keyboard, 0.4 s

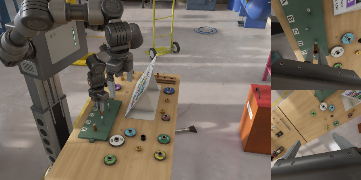R -65 514 781, 0 100 0, 49 0 87, 110. L -215 857 1077, 0 100 0, 80 0 -60, 15. Base. Camera 988, -1 56 83, 100 2 0

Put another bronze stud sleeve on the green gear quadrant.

L> f31 x15
